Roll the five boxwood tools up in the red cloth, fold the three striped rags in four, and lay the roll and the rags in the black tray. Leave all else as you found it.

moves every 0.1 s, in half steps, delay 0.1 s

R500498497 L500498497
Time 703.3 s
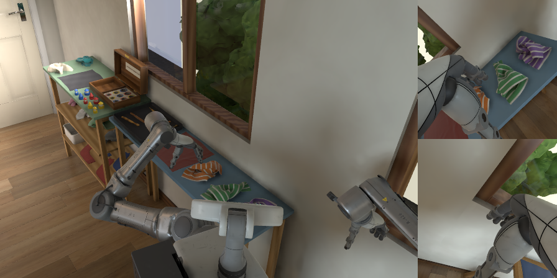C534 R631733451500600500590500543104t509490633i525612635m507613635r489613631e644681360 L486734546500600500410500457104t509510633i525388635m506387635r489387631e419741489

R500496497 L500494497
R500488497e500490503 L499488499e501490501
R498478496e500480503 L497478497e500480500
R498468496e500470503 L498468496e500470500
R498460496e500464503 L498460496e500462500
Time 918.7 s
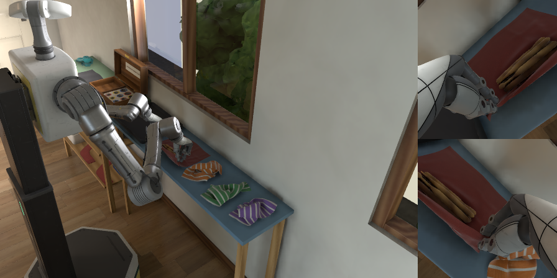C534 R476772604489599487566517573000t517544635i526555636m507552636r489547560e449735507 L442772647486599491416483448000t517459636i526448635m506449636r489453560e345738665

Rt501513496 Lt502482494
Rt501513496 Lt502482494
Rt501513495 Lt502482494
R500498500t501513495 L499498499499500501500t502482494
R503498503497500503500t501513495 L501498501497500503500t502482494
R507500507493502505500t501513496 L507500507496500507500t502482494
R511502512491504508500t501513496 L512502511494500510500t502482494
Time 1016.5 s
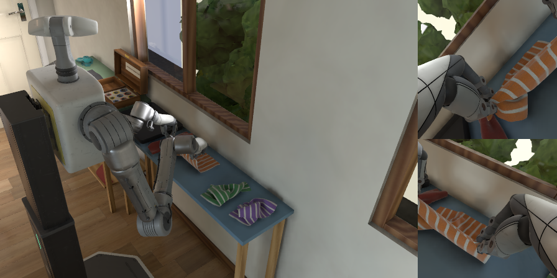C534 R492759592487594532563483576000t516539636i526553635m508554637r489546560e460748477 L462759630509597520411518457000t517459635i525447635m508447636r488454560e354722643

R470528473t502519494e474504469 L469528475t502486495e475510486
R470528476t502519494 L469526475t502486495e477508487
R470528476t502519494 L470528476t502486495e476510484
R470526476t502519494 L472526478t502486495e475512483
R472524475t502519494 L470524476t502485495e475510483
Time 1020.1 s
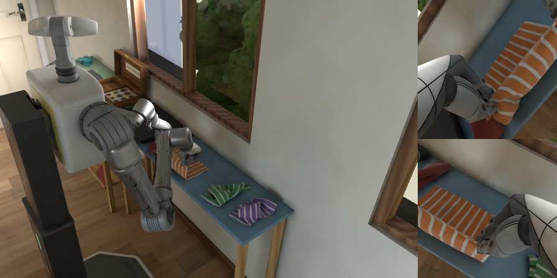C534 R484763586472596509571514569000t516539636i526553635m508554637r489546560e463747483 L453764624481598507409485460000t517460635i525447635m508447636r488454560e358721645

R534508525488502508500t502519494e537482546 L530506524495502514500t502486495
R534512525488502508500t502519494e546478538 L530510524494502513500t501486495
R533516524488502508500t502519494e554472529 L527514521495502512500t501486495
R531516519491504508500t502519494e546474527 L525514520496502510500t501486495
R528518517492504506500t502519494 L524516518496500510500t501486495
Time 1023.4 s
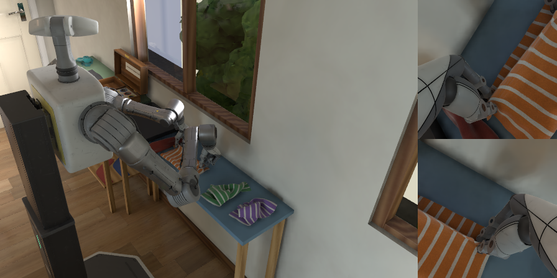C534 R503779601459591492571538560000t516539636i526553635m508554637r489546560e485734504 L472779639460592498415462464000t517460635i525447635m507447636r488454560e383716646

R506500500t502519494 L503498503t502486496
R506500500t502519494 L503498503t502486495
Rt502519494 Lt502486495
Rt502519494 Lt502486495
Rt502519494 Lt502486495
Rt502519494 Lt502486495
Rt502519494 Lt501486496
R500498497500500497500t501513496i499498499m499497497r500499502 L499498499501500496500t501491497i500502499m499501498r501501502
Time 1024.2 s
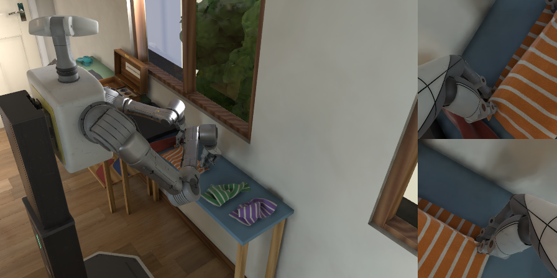C534 R504779602459591492571538560000t516539636i526553635m508554637r489546560e485734504 L473779640460592498415462464000t517460635i525447635m508447636r488454560e384716646

R500498497501500493500t500500498i499506500m499509499r500498506 L499498499501500493500t499503499i501490501m500489499r501502506
R497498497503498487500t498490498i501517501m499515498r500499508 L497498500502500489500t498512499i501483501m499484499r500501508
R497498497507498483500t498487498i501520499m499518499r500500507 L497498500505500483500t498514500i500483501m500481500r500500507
R497498500509498478500i500517499r500499506 L497498497504498477500i499487499r500501506
R499498499508498475500t499495500i499507500 L500496497503498476500i499494499
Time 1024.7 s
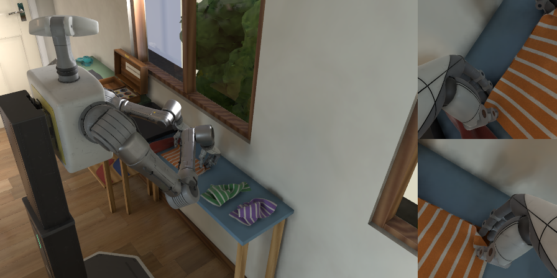C534 R505779602468595495574528561024t515530634i526570635m507571635r489545568e484735502 L473779641470595501411472463024t515470634i526430636m507429635r489455569e379718646

R497498500507498474500 L499498499504500474500m500499500
R499500501507498474500 L500500500504500474500
R499500501508498475500 L500500500504498477500
R500500500507498480500 L501500501504498480500
R501500501506498484500 L503500500503500484500
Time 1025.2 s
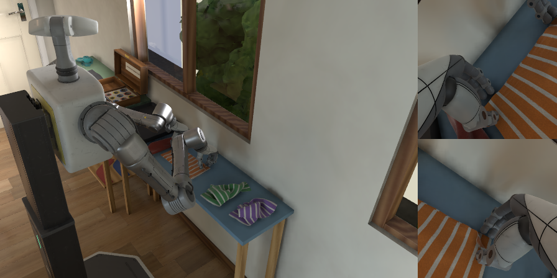C534 R506779603490600501577507564031t515527634i525574636m507574635r489543571e481738498 L474779641491599503408493461030t515473634i525426635m507426635r489457572e369722643

R504500501504500490500 L504500501502500489500
R507500504502500494500 L507500504501500493500
R510500506 L509500505
R513500509 L510498506
R516498512 L513498509
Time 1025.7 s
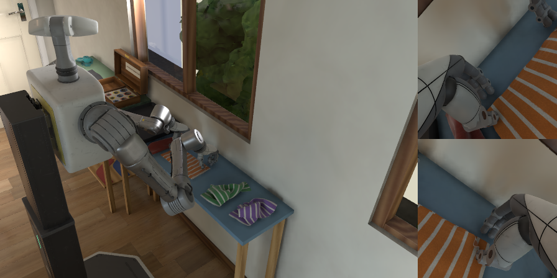C534 R508780604497600504577500564031t515527634i525574636m507574635r489543571e480738498 L477780642498600505408500461030t515473634i525426635m507426635r489457572e366724642

R518498513 L515498510
R518498510 L515498510
R516498509 L513498509
R515496508e515488513 L512498508
R512488508 L512488505
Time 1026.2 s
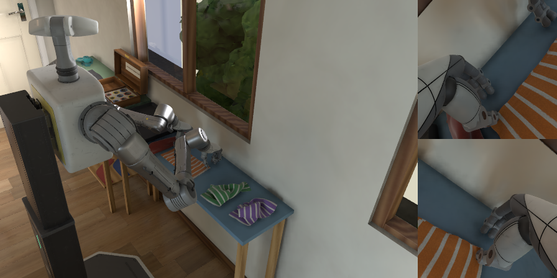C534 R512780608497600504577500564031t515527634i525574636m507574635r489543571e482736501 L480780645498600505408500461030t515473634i525426635m507426635r489457572e369723642

R510480504 L510478504
R507468501 L511466502e516484515
R508458499 L511460499e518480516
R507460498 L510462498
R505470497 L507470498
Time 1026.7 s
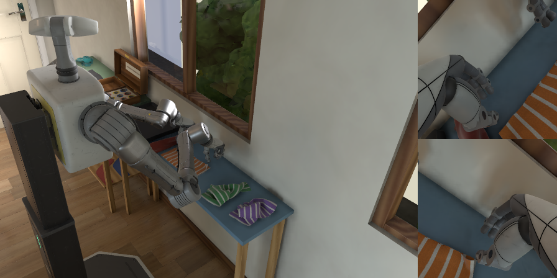C534 R515773609497600504577500564031t515527634i525574636m507574635r489543571e485734503 L484773647498600505408500461030t515473634i525426635m507426635r489457572e372720645

R501484499 L503482497
R500492497
hold
R500498497
Ri500501500 Lt500501500i500498500m500498500
R501492493 L498492493500502500500t500502500
R505486486501498501500 L498482487500506500500m500498500
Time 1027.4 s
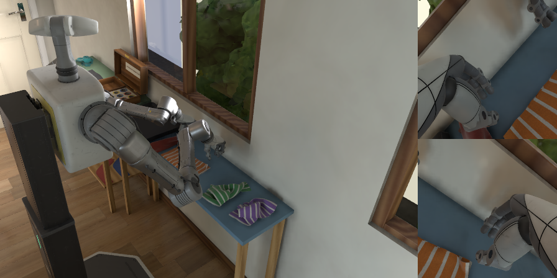C534 R515770609497600504577500564031t515527634i525574636m507574635r489543571e486733503 L484770647498600505408500461031t515473634i525426635m507426635r489457572e373719646

R511476475501496501500 L497472482500512500500
R514468467503496503500 L496468475499516499500
R517462459503494503500 L495470472497520500500
R520462453503494503500 L497476470497520500500
R523462450503494503500 L498486469497522500500
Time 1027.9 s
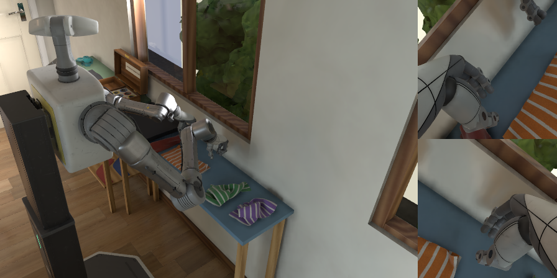C534 R518764603495600505574500567031t515527634i525575636m507574635r489543571e490732497 L484764642499600504404500472034t514474634i525424635m507424635r489457572e372716649

R521466449504494504500 L500494470499522499500
R520472448503494505500 L502496467499524499500
R519478445503494505500e522486448 L505498464497524500500
R521480441505494507500 L506498460499526501500
R520480435506492505500 L506498460499528501500
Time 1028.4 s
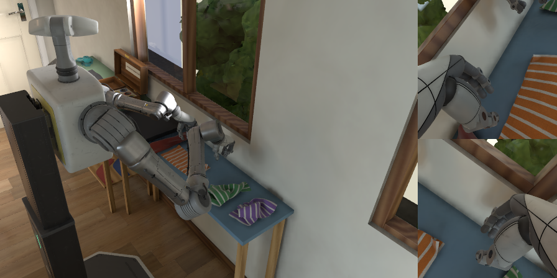C534 R524756590492599508571500571031t515527634i525575636m507574635r489543571e495730483 L484762634500600503400500492034t514474634i525424635m507424635r489457572e373713651

R520480429506492505500 L509498457497530500500
R520480427506492508500 L510498458497530500500
R521482425506492508500 L512498457499530499500
R521484425506492508500 L512498457499530499500
R518484425506494508500 L510498458497530500500
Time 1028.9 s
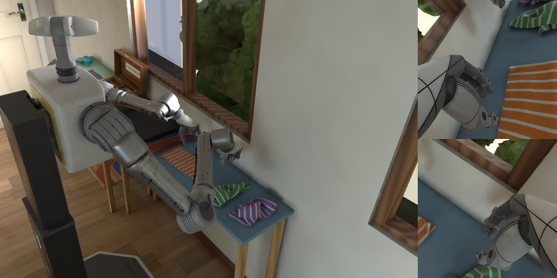C534 R530751572485598513565500576031t515527634i525575636m507574635r489543571e498726464 L487762623500600502402500519034t514474634i525424635m507424635r489457572e378709653

R518486428506494508500 L510498458497528500500
R517488432506494508500 L510498461499528501500
R517490435505494507500 L510498461499526501500e539476505
R515492441503496505500 L512496465499526499500
R514494448503498505500 L511498467499524499500
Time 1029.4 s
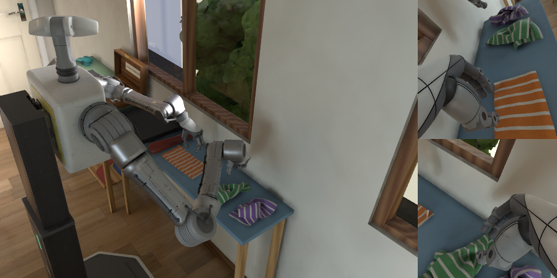C534 R535748554478596517561500579031t515527634i525575636m507574635r489543571e498718445 L490762612500600501410499544034t514475634i525424635m507424635r489457572e386704654

R513496455 L509502468499522501500
R512498460501500501500 L511504470499520501500
R510498461501500501500 L511510470500520500500
R510500461501500501500 L511516470500522500500
R511498464501500501500 L512520468500522500500
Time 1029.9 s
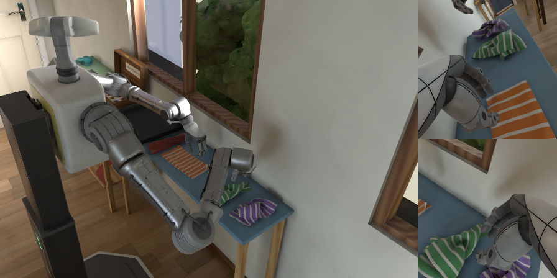C534 R539747542475595519560500580031t515527634i525575636m507574635r489543571e496713434 L494764604500600500421499561034t514475634i525424635m507424635r489457572e394701653

R509498465500500503500 L510520471500518500500
R508498470 L510520474500516500500
R506498476501500501500 L507518480500514500500
R502498483 L506514484500512500500
R502498489 L502510489
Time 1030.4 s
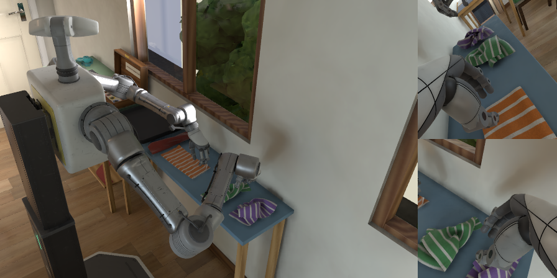C534 R542748534473594520560500580031t515527634i525575636m507574635r489543571e494709428 L497770597499600501432499573034t514475634i525424635m507424635r489457572e403701649

L500504494500504500500
hold
hold
hold
hold
hold
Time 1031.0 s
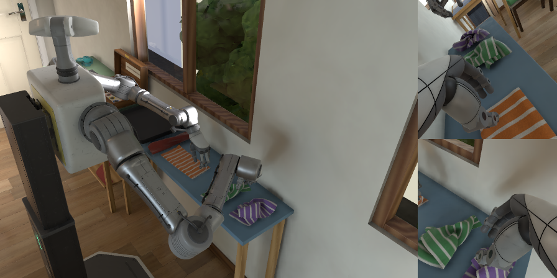C534 R542748532473594520560500580031t515527634i525575636m507574635r489543571e494708427 L498771596499600501435499576034t514475634i525424635m507424635r489457572e404701648

R496496502 L495498503
R495496503
hold
hold
hold
L499504499500498500500
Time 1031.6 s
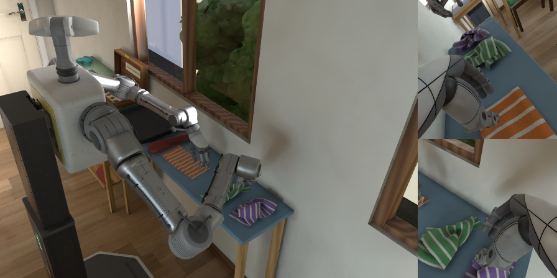C534 R542747533473594520560500580031t515527634i525575636m507574635r489543571e494708427 L498771596499600501435499576034t514475634i525424635m507424635r489457572e404701649

L499512499500496500500
L501520499499492499500
L501526499499490499500
L501526499501492499500
L500524497
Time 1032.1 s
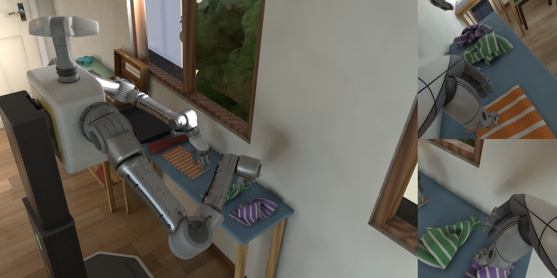C534 R542747533473594520560500580031t515527634i525575636m507574635r489543571e494708427 L499776596499600500430499572034t514475634i525424635m507424635r489457572e403704647

L500520497500498500500
L499516499
L497514500
L496512502
L497508500
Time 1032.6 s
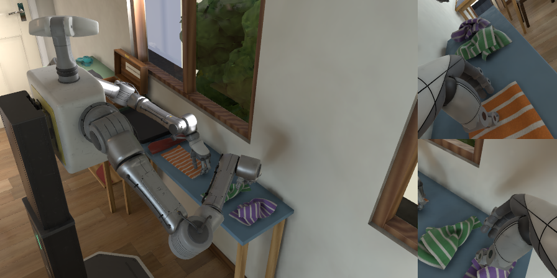C534 R542748533473594520560500580031t515527634i525575636m507574635r489543571e494708427 L499781595499600500429499571034t514475634i525424635m507424635r489457572e404707644

L499504499
L497504500
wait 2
L496504502t500497500i500503500m500503500
L493504505t501495500i500504500m500505500
L492504506
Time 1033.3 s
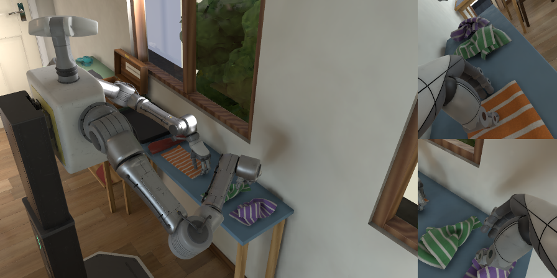C534 R542747533473594520560500580031t515527634i525575636m507574635r489543571e494709427 L499782595499600501430499571034t514475634i525424635m507425635r489457572e404708644

L490504505t501496500i500505500m500505500
L492504503t501496500i500504500m500505500
L492504503i500504500m500505500
L490504505t500497500i500505500m500505500
L490504505t500497500i500505500m500505500
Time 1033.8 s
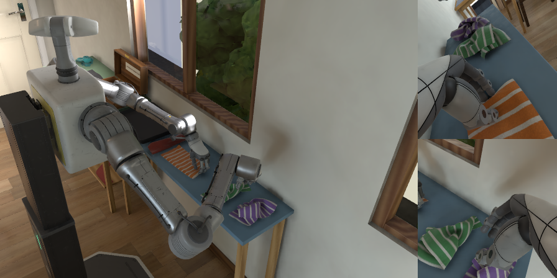C534 R542747533473594520560500580031t515527634i525575636m507574635r489543571e494709427 L498782597499600501430499571021t515469634i525431635m507433635r489457572e403708645

L490504505t500497500i500505500m500505500
L490504505t500497501i500506500m500505500
Lt500497501i500506500m500505500
L495504503t501497501i500506500m500505500
Lt501495500i500506500m500505500
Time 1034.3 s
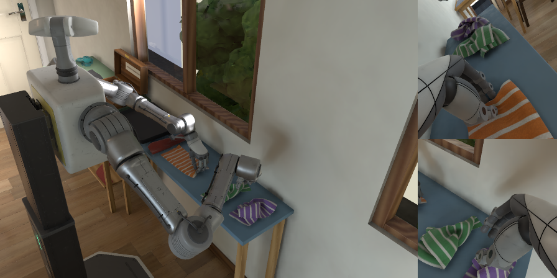C534 R542747533473594520560500580031t515527634i525575636m507574635r489543571e494708427 L497782597499600501430499571008t516464634i526438636m507440635r489457572e401708646

Lt501494500i500506500m500506500
Lt501493499i500507499m500506499
Lt501495499i499503499m499503499
Lt501489497i498505498m499506497r500500498
Lt502485495i498506497m499508496r500500497
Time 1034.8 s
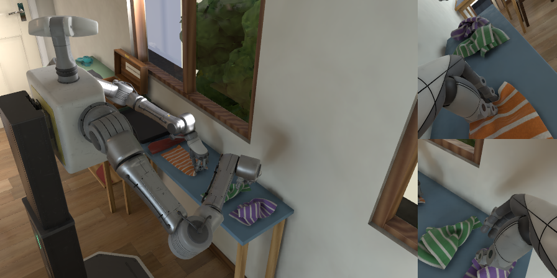C534 R542747533473594520560500580031t515527634i525575636m507574635r489543571e494709427 L497781598499600501429499571001t516462636i526446636m507444637r489457572e401707646

Lt502483495i499506498m499508496r500500497
Lt502483495r500500497
L494502500t502483495r500500497
L494494500t502483495r500500497
L496486502t502483495r500500497
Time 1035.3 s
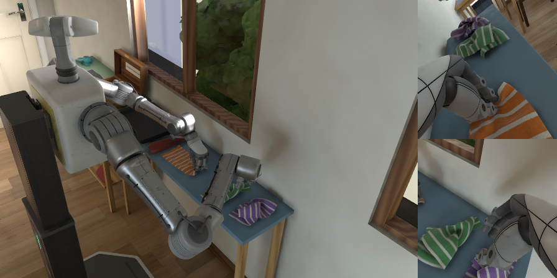C534 R542747533473594520560500580031t515527634i525575636m507574635r489543571e494709427 L497781598499600501429499571000t516462635i526447636m506445636r489456567e401707646

L496476502t502484495r500499497
L493472502t502484495r500499497
L493470505t502484495r500499497
L492472506t502484495
L492472506t502484495r500499498
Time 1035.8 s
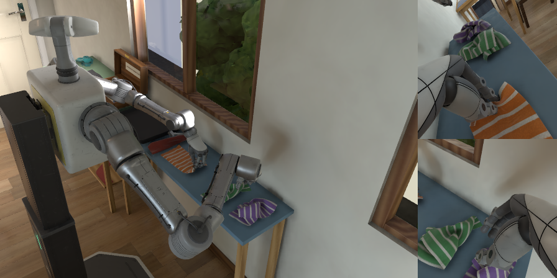C534 R542747533473594520560500580031t515527634i525575636m507574635r489543571e494708427 L496776598499600501429499571000t517461635i526446636m506446636r489455562e400705648

R497498500 L493476505t502484495
L495482506t502484495r500498499
L495490503t502484495
Lt502484495
Lt502484495
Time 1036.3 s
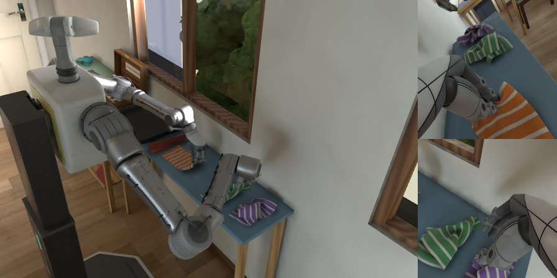C534 R542747533473594520560500580031t515527634i525575636m507574635r489543571e494708427 L495771599499600501429499571000t517461635i526446636m506446636r489453560e399703650

L497498500t502484495
Lt502484495
L492490506498500496500t502484495
L484480515495500493500t502484495
L476470527493502493500t502484495
L471464533490504491500t502484495
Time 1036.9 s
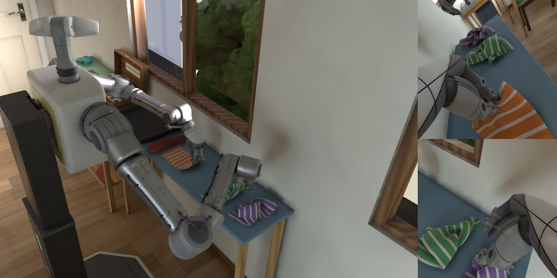C534 R542747533473594520560500580031t515527634i525575636m507574635r489543571e494708427 L493769601502600498430503571000t517461635i526446636m506446636r489453560e396702652

L468468536488504489500t502484495
L467478535490502491500t502484495
L468484533491502492500t502484495
L467486535493504493500t502484495e463478521
L468488536493504493500t502484495e464478519
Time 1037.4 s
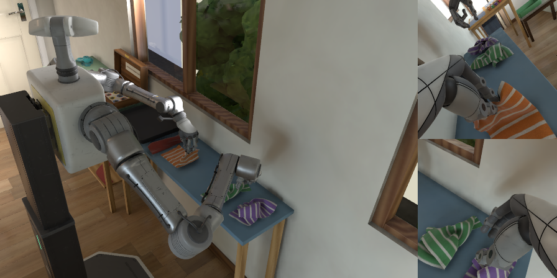C534 R542747533473594520560500580031t515527634i525575636m507574635r489543571e494708427 L486762610510599490432515572000t517461635i526446636m506446636r489453560e384698659

L468492536491504492500t502484495
L467498535490504494500t502484495
L467502535490502494500t502484495
L467508535491502492500t502484495
L467514535491504492500t502484495
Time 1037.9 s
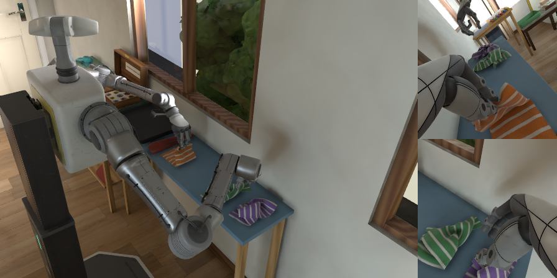C534 R542747533473594520560500580031t515527634i525575636m507574635r489543571e494708427 L478761619517597481436525572000t517461635i526446636m506446636r489453560e373694662

L468518533491504495500t502484495
L472518529491504495500t502484495
L473520527494504495500t502484495
L475524526496504496500t502484495
L474528523496504496500t502484495
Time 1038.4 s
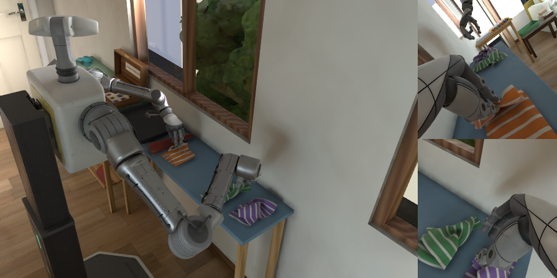C534 R542747533473594520560500580031t515527634i525575636m507574635r489543571e494708427 L471766627522594474440534573000t517461635i526446636m506446636r489453560e365699661

L479528521496504496500t502484495
L483524517t502484495
L487518512497502500500t502484495
L492510506t502484495
L496502502t502484495
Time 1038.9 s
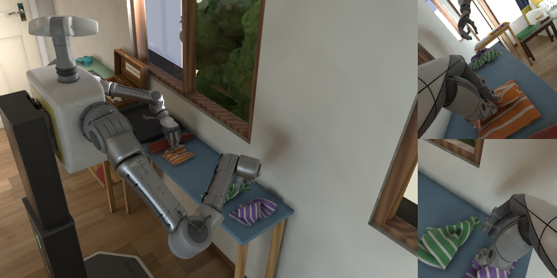C534 R542747533473594520560500580031t515527634i525575636m507574635r489543571e494708427 L466773631523593470443538573000t517461635i526446636m506446636r489453560e362703658

Lt502484495
Lt502484495
Lt502484495
L499500499t502484495
L497504500t502484495
L493508502t502484495
L492512503t502484495e501504499
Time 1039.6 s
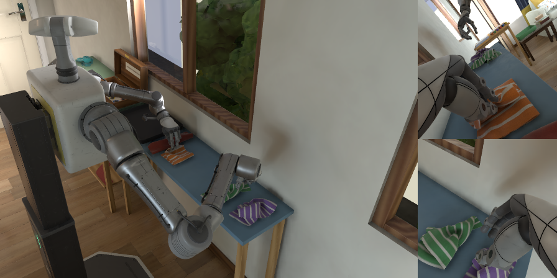C534 R542747533473594520560500580031t515527634i525575636m507574635r489543571e494708427 L466773631523593470443537573000t517461635i526446636m506446636r489453560e362704658

L490516505t502484495e503504497
L490516505t502484495e503506497
L492512503t502484495
Lt502484495
Lt502484495
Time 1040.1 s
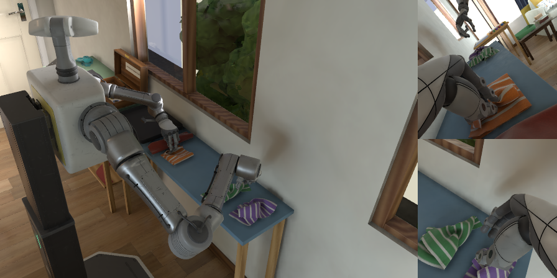C534 R542748533473594520560500580031t515527634i525575636m507574635r489543571e494709427 L464777632523593470443537573000t517461635i526446636m506446636r489453560e362705657

Lt502484495
Lt502484495
Lt502485495
L499498499504500501500t501490497i499501499m500502498r500501502
L499498499507500504500t500500498i500492500m501492499r500503507
L500496497512500508500t499507499i499490500m501486500r500502506
L500496497516500512500t499508499i500485500m500486500r500503508
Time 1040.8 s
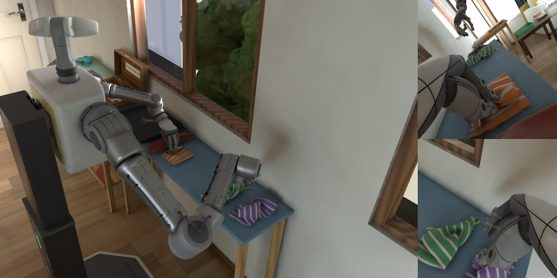C534 R542747533473594520560500580031t515527634i525575636m507574635r489543571e494709427 L464778632521594473442535574001t517461635i526445636m507443635r489455563e362704658

L500498497522500517500t499508500i500488499r500501506
L500498497525500520500t499503500i500494500m500497500
L501496496527500521500
L501496496530500521500
L500496497530500521500e543470509
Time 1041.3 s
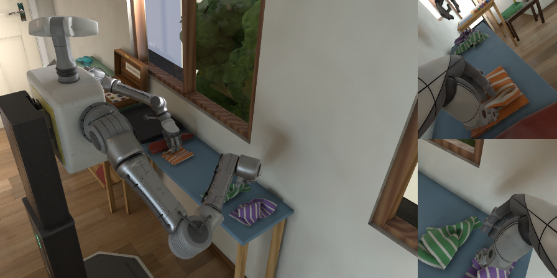C534 R542747533473594520560500580031t515527634i525575636m507574635r489543571e494709427 L464778632506599491439511578023t515469634i526430636m507430635r489457571e367696662

L500498497528500520500
L500498497527500518500
L500498497524500518500
L497498500519500514500
L496498502515500510500
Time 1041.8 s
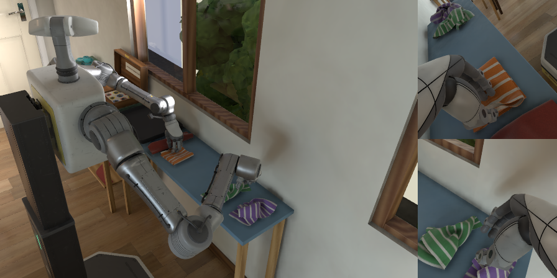C534 R542747533473594520560500580031t515527634i525575636m507574635r489543571e494708427 L464778633488598516440480577022t515469634i525430636m507430635r489457572e377691663

L493500502509500508500
L492498506506500505500
L491498510504500504500
L488500513506500502500
L487500515506500502500
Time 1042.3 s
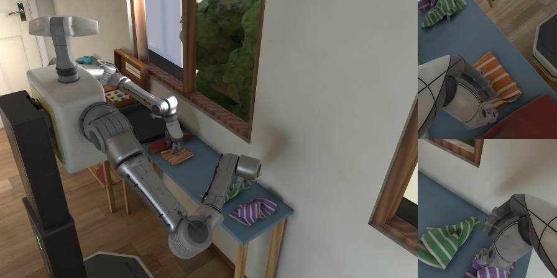C534 R542747533473594520560500580031t515527634i525575636m507574635r489543571e494708427 L462777635481595524441469575022t515469634i525430636m507430635r489457572e380690663

L485500514
L487498512501500501500
L489498509
L492492509
L493484505499498499500
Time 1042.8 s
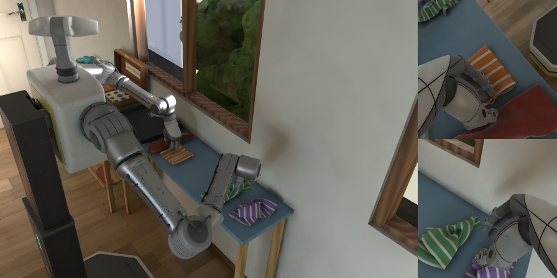C534 R542747533473594520560500580031t515527634i525575636m507574635r489543571e494708427 L459777638479594527442466574022t515469634i525430636m507430635r489457572e378689664

L495476503497496497500
L494470500496494496500
L499464492494490495500
L503462481491488492500
L511460470488486489500
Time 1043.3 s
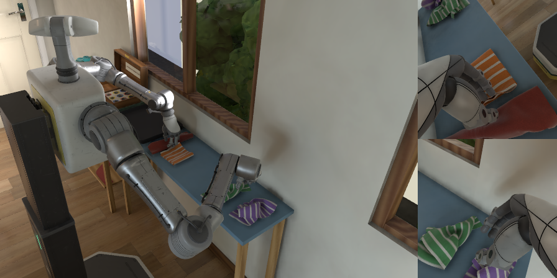C534 R542747533473594520560500580031t515527634i525575636m507574635r489543571e494708427 L459771638481595523438470572022t515469634i525430636m507430635r489457572e374686665

L513460464488484489500
L512468468490486491500
L508478475493490493500
L505488486
hold
